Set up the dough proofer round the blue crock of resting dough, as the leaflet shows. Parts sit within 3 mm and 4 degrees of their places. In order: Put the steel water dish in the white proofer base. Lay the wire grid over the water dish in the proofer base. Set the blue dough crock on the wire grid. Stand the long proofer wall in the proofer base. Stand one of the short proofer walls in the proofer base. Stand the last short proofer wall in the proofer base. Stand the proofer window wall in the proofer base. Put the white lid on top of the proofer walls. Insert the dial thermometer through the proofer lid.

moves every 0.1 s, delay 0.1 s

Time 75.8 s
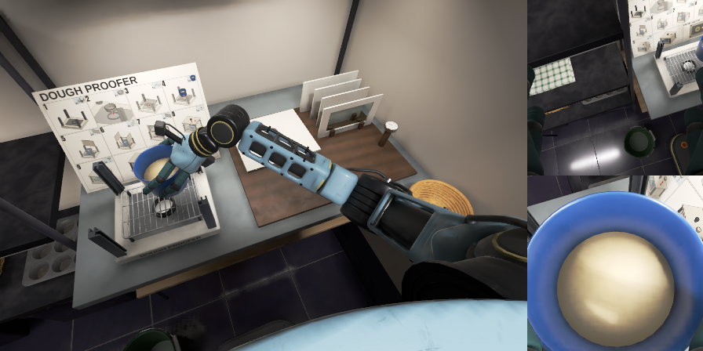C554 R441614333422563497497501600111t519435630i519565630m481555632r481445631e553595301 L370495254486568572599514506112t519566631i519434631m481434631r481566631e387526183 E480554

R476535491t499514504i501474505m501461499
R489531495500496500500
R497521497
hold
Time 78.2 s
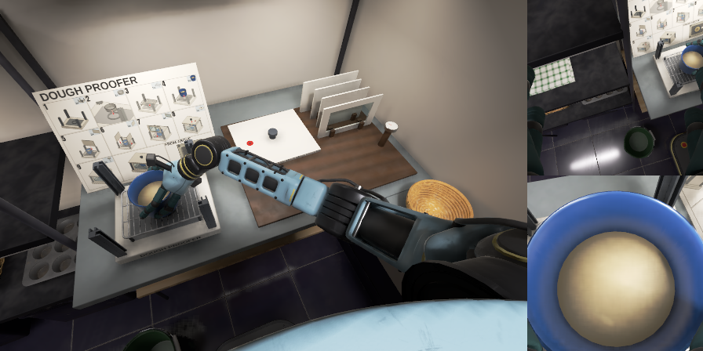C554 R432633331423563490487500599111t518433629i519568629m481558631r481443631e541596297 L370495254486568572599513506112t519566631i519434631m481434631r481566631e387526183 E480554

Rt500488494i500510495m500518494r500480494
Rt500488493i500509495r500483494
Rt500494496m500512495r500488495
R501499500t500502501i500499500m500504498
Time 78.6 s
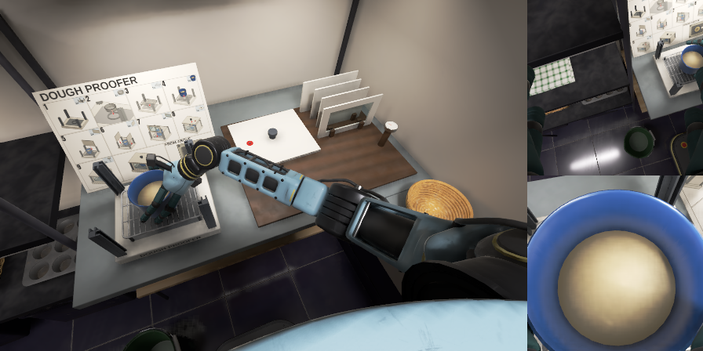C554 R432633331423563490487500599111t518420623i519578624m481574627r481426627e541596297 L370495254486568572599513506112t519566631i519434631m481434631r481566631e387526183 E480554

hold
R502497500t500503502i500497502
R507490500i500498501
R513481501
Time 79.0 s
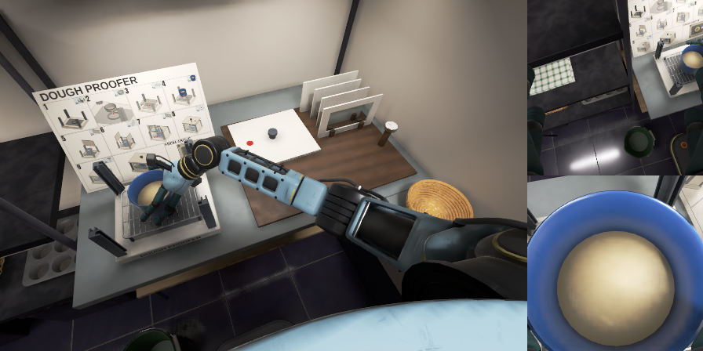C554 R432632331423563490487500599111t518424626i519576625m481575626r481425626e541596298 L370495254486568572599513506112t519566631i519434631m481434631r481566631e387526183 E480554

R518474501
R520471501
R520471501
R519471500
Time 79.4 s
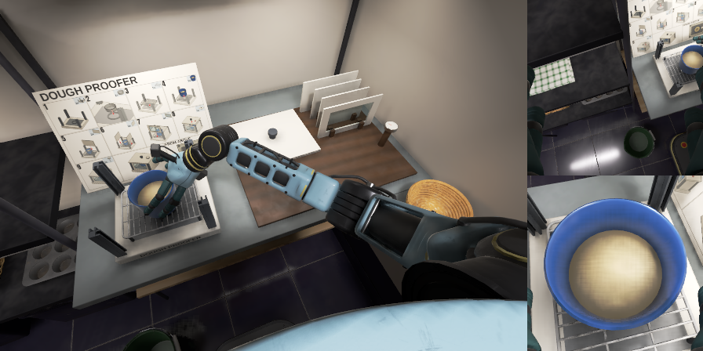C554 R437625331423563490487499599111t518425626i519575626m481575626r481425626e546596299 L370495254486568572599513506112t519566631i519434631m481434631r481566631e387526183 E480554

R514472496
R506472489
R495472476e500496504
R486472466
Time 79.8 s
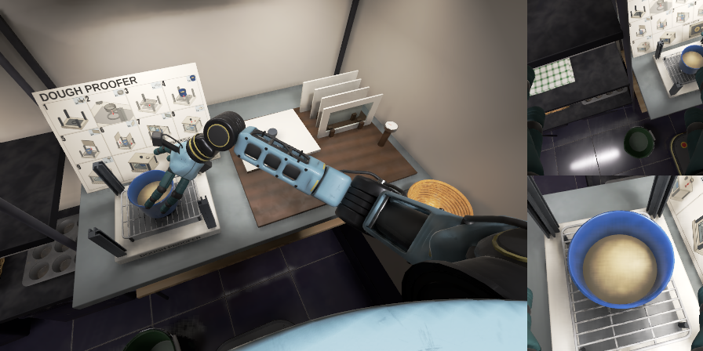C554 R440614328423563490487500599111t518425626i519575626m481575626r481425626e550595301 L370495254486568572599513506112t519566631i519434631m481434631r481566631e387526183 E480554

R480471458
R477470455
R479472458
R483477465
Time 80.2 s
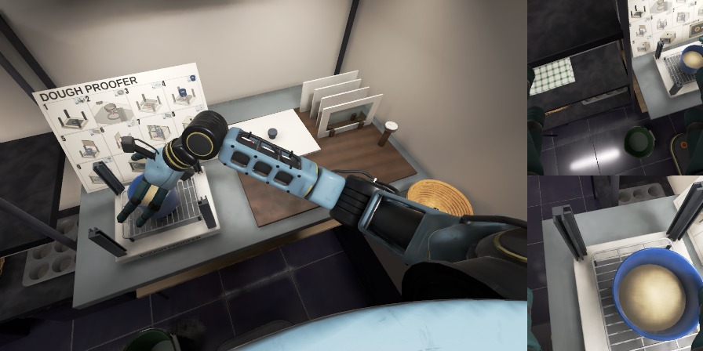C554 R434606316423563491487499599111t518425626i519575626m481575626r481425626e547594301 L370495254486568572599513506112t519566631i519434631m481434631r481566631e387526183 E480554

R490485477
hold
hold
hold
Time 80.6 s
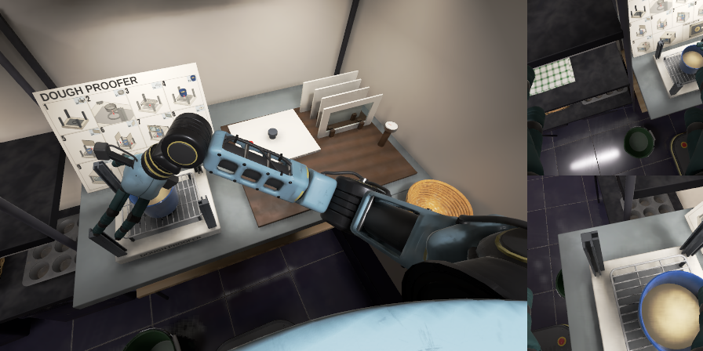C554 R430601309423563490487500599111t518425626i519575626m481575626r481425626e543594300 L370495254486568572599513506112t519566631i519434631m481434631r481566631e387526183 E480554

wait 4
R502499499
hold
hold
B502498502
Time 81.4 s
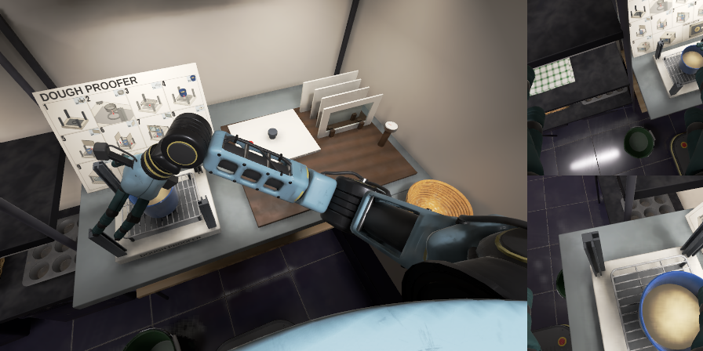C554 R430601309423563490487500599111t518425626i519575626m481575626r481425626e543594300 L370495254486568572599513506112t519566631i519434631m481434631r481566631e387526183 E480554

B508491507
B517482514
B526473521
B534466526
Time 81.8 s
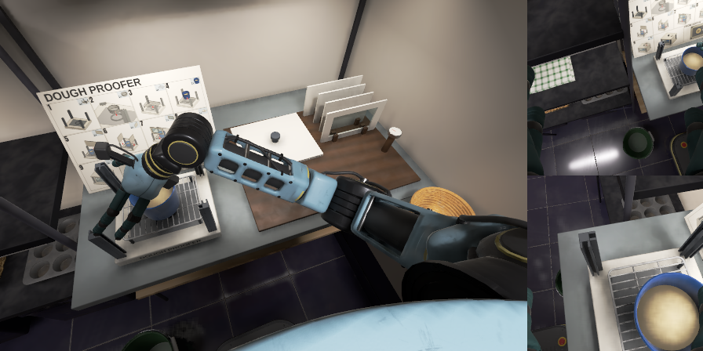C554 R431601310423563491487499599111t518425626i519575626m481575626r481425626e544594300 L370495254487568572599513506112t519566631i519434631m481434631r481566631e387526185 E480554

B540460531
B543457534
B544456535
B543456534
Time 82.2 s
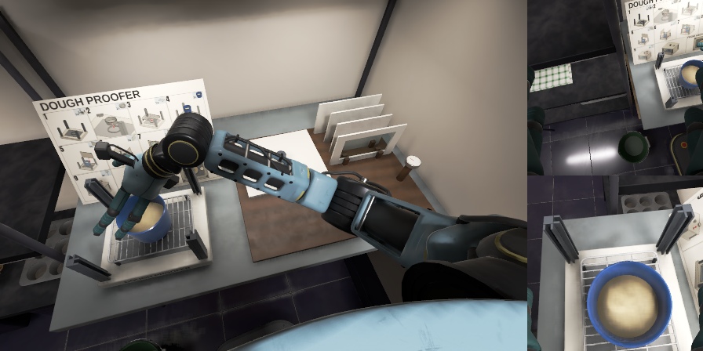C554 R430601309423563490487500599111t518425626i519575626m481575626r481425626e542594296 L370495254486568572599514506112t519566631i519434631m481434631r481566631e385526181 E480554

B541459532
B536464529
B529471523
B521478517
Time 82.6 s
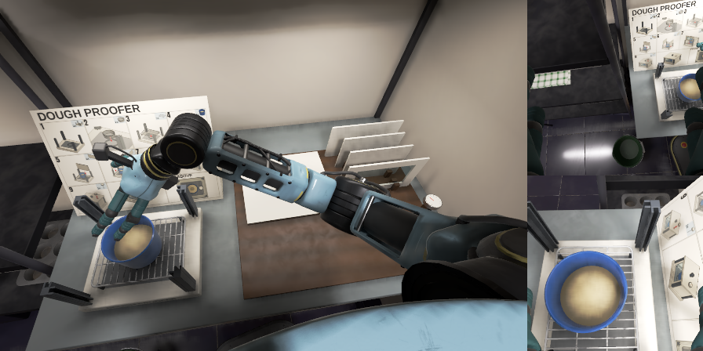C554 R430601308423563490487500599111t518425626i519575626m481575626r481425626e542594297 L370495254486568572599514506112t519566631i519434631m481434631r481566631e385526181 E480554

R500499496 B512487510
hold
hold
hold
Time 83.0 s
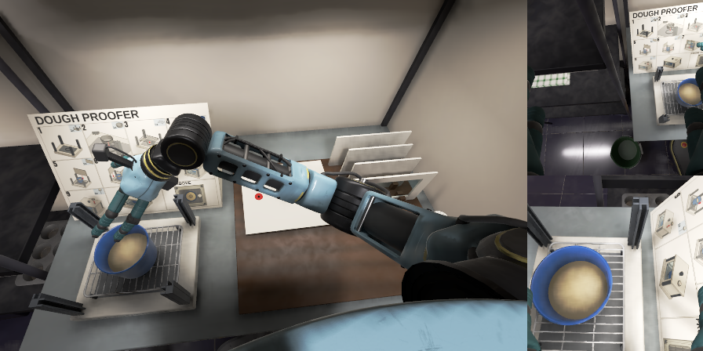C554 R430601308423563490487500599111t518425626i519575626m481575626r481425626e543594299 L370495253486568572599514506112t519566631i519434631m481434631r481566631e387527182 E480554

hold
hold
hold
hold
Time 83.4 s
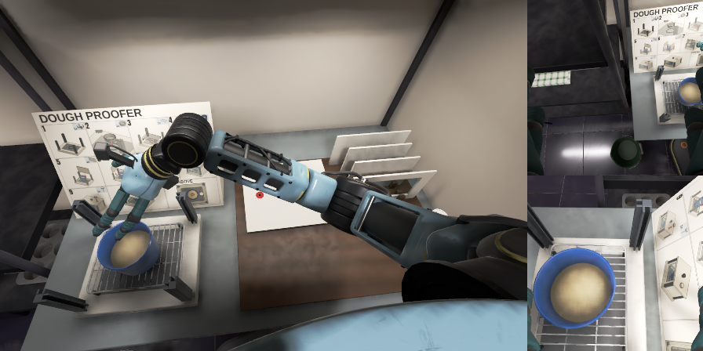C554 R430601309423563490487500599111t518425626i519575626m481575626r481425626e543594300 L370495254486568572599513506112t519566631i519434631m481434631r481566631e387526183 E480554

hold
hold
R514500506500500499500t500510505i500491505m500490505r500509505
R528501515500500497500t500513505i500489505m500487505r500512505
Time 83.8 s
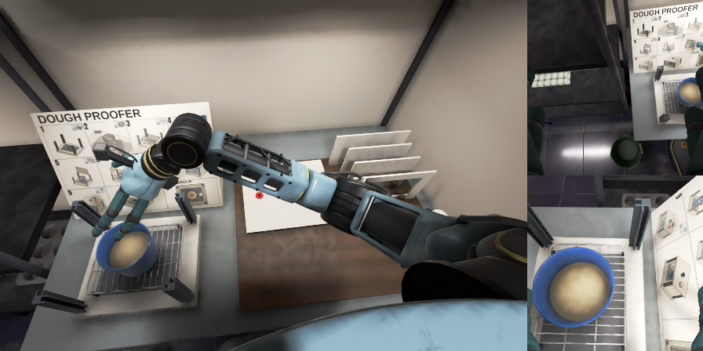C554 R431601309423563490487500599111t518427627i519573627m481573627r481427627e544594301 L370495254486568572599513506112t519566631i519434631m481434631r481566631e387526183 E480554

R544503523501500495500t500512504i500489504m500488504r500511504
R553503527501500495500t500510502i500491502m500491502r500509502
R560503527501500494500t500514501i500485501m500487501r500514501
R562503527501500493500t500512500i500487500m500488500r500513500
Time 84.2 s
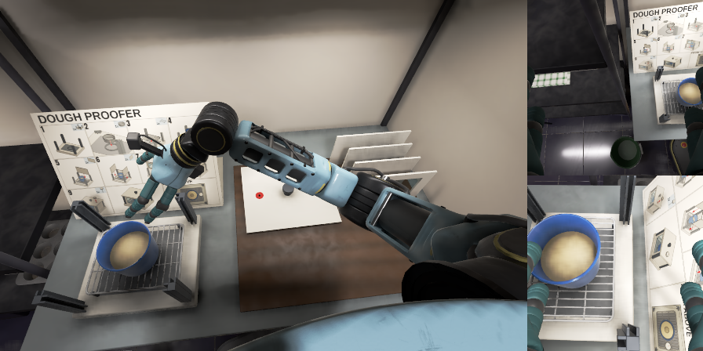C554 R444602316426567491487500599105t518441631i519562631m481561631r481438631e552594302 L370495254486568572599513506112t519566631i519434631m481434631r481566631e387526183 E480554

R564503526501500493500t500511500i500488500m500489500r500512500
R564504526501500493500t500511500i500488500m500489500r500512500
R564504528500500493500t500511500i500487500m500489500r500513500
R563504530500500493500t500511500i500488500m500489500r500512500
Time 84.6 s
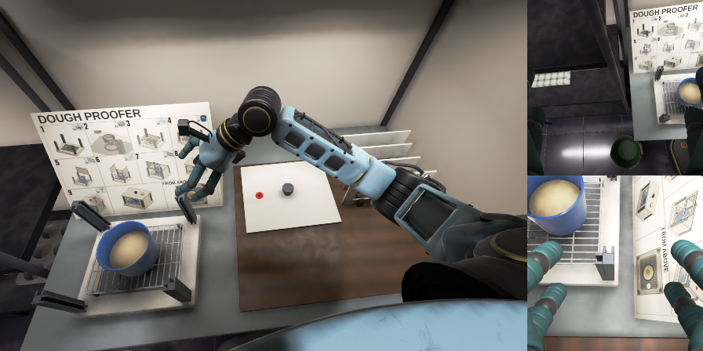C554 R468604327432573492488499599069t518458631i519544631m481545631r481456631e571591303 L370495254487568572599513506112t519566631i519434631m481434631r481566631e387526183 E480554

R562503533500500493500t500511500i500488500m500489500r500512500
R561503535501500493500t500512500i500488500m500489500r500512500
R560504537501500493500t500512500i500488500m500488500r500512500
R559504537501500494500t500513500i500488500m500488500r500512500
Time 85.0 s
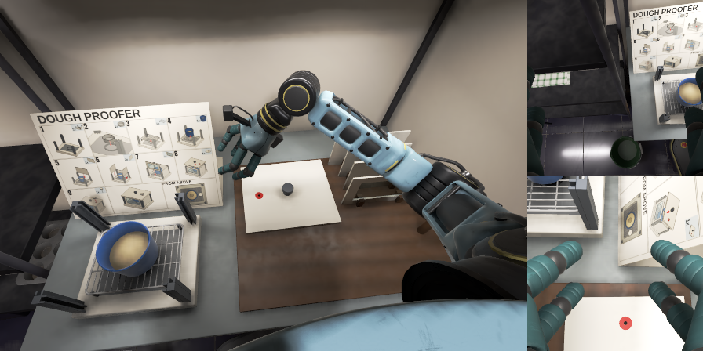C554 R485605337437577492488500599045t518471631i519532631m481534631r481468631e580588302 L370495254486568572599513506112t519566631i519434631m481434631r481566631e387526183 E480554

R559504537501500494500t500511500i500488500m500487500r500512500
R560504535501500494500t500506500i500489500m500488500r500511500
R561503534501501494500t500503500i500495500m500494500r500505500
R562503532501501494500t500502499m500498499
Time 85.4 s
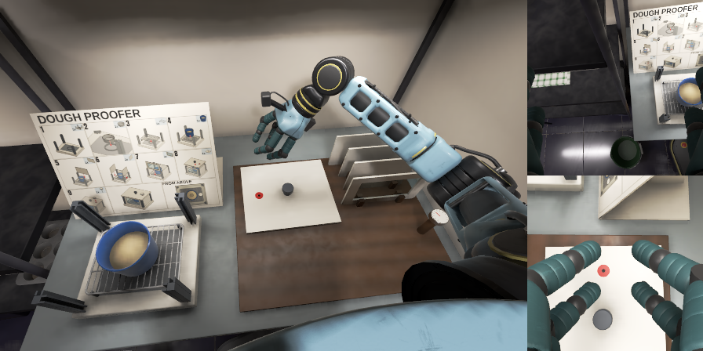C554 R508607351443582493488500599019t518483631i519518631m481519632r481482631e590582301 L370495254486568572599513506112t519566631i519434631m481434631r481566631e387526183 E480554

R563504531501501493500t500505498i500494498m500494498r500506498
R563504529501500493500t500501500i500498500m500497500r500502500
R564504527500500493500
R564504526500500494500t500498501
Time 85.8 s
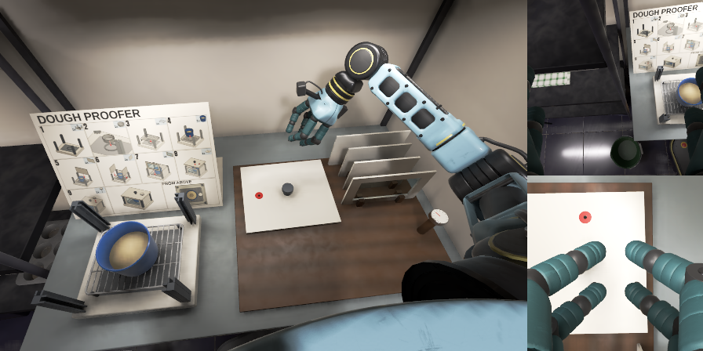C554 R529608361449586494488500599014t518485631i519515631m481516631r481484631e596577300 L370495254486568572599513506112t519566631i519434631m481434631r481566631e386526183 E480554

R565504524501500494500
R565504522501500493500
R566504521501501493500
R566504519501501493500
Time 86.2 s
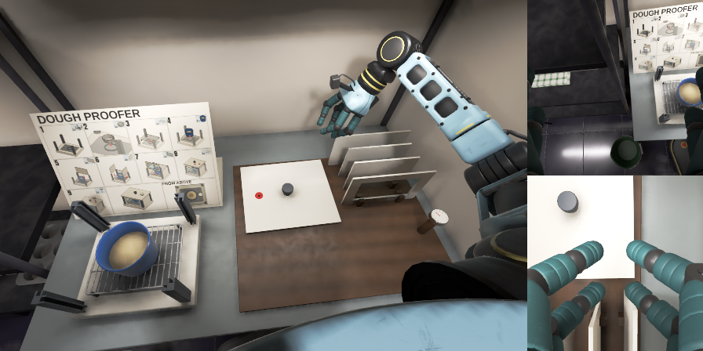C554 R551610369454589494488500599015t518484631i519516631m481516631r481484631e598573300 L370495254486568572599514506112t519566631i519434631m481434631r481566631e386526183 E480554

R567504517501501493500
R566504515501500493500
R563505514501500494500
R557507511501500494500
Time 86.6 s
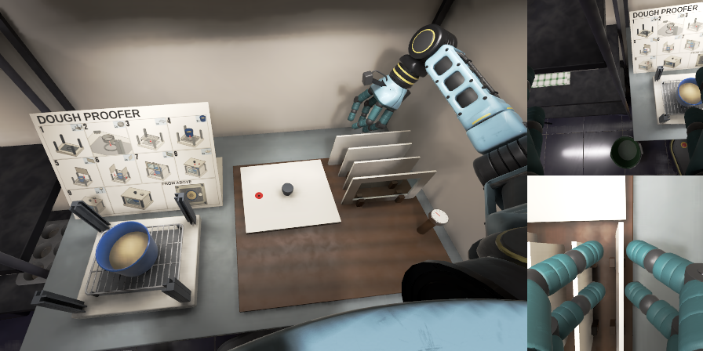C554 R573611375460592495489500599015t518484631i519516631m481516631r481484631e599568302 L370495254486568572599514506112t519566631i519434631m481434631r481566631e386526183 E480554

R541513507
R525518503
R511516501
hold
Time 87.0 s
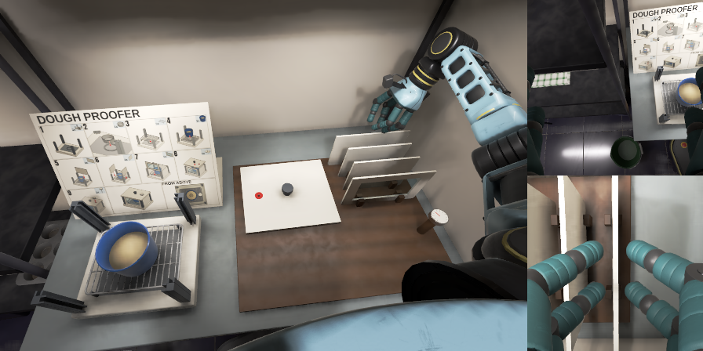C554 R583616377463593496489500599015t518484631i519516631m481516631r481484631e598567303 L370495254486568572599514506112t519566631i519434631m481434631r481566631e386526183 E480554

hold
hold
hold
hold
hold
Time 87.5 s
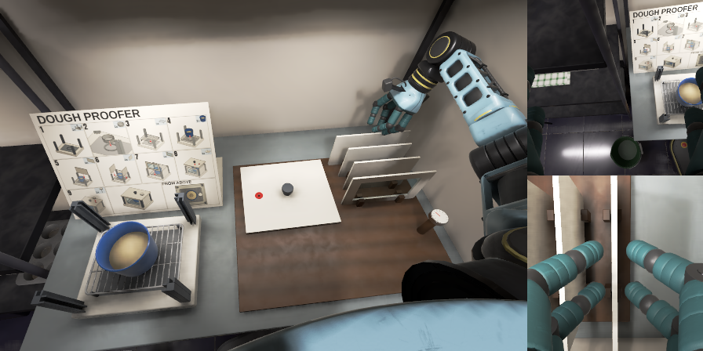C554 R584617377464593496489500599015t518484631i519516631m481516631r481484631e597568303 L370495254486568572599514506112t519566631i519434631m481434631r481566631e386526183 E480554

hold
R499499499
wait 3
R500507498
R500515498500500499500
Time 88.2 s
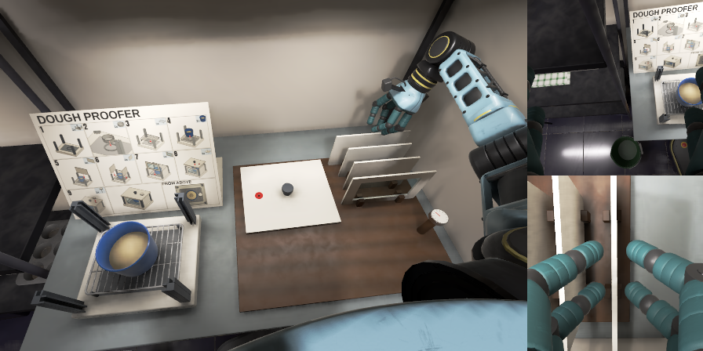C554 R584618377464593496489500599015t518484631i519516631m481516631r481484631e597568303 L370495254486568572599514506112t519566631i519434631m481434631r481566631e386526183 E480554

R500520498
R500519498
R500516498
R500512499
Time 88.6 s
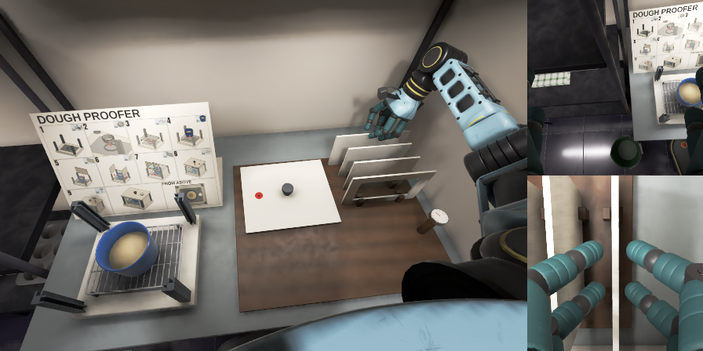C554 R584624377465593496489500599015t518484631i519516631m481516631r481484631e596570303 L370495254486568572599514506112t519566631i519434631m481434631r481566631e386526183 E480554

R500508499
hold
hold
hold
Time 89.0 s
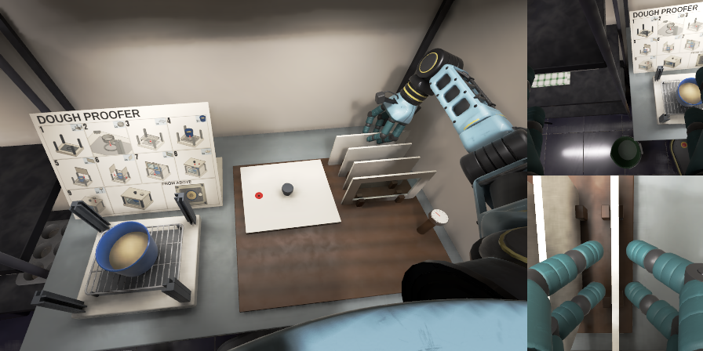C554 R583626377465593496489500599015t518484631i519516631m481516631r481484631e596571303 L370495254486568572599514506112t519566631i519434631m481434631r481566631e386526183 E480554

hold
Rt500505500i500495500m500494500r500505500
hold
Rt500506500i500495500m500494500r500505500
Rt500506500i500495500m500494500r500505500
Rt500506500i500495500m500494500r500505500
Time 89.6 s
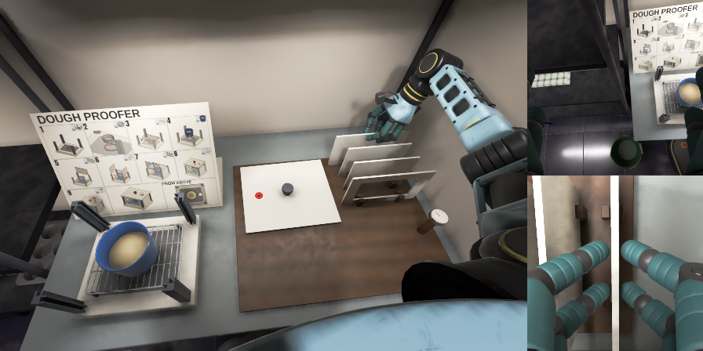C554 R583626377465593496489500599006t518489631i519512631m481511631r481488631e596571303 L370495254486568572599514506112t519566631i519434631m481434631r481566631e386526183 E480554

Rt500501500i500495500m500499500r500505500
Rt500505497i500493497m500492496r500506497
Rt500512494i500483491m500482490r500516491
Rt500518490i500474484m500473483r500525484
Rt500519489i500473483m500472482r500527483
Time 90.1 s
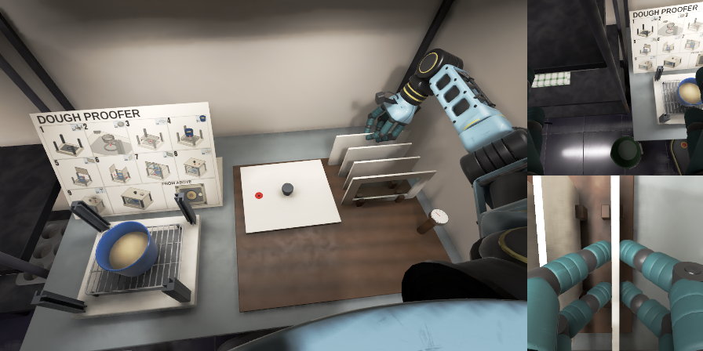C554 R583626377465593496489500599000t518492631i519508631m481508631r481492631e596571303 L370495254486568572599514506112t519566631i519434631m481434631r481566631e386526183 E480554

R501492499r500526484
R501481498t500518490m500473483e506492499
R500471498
R498467498
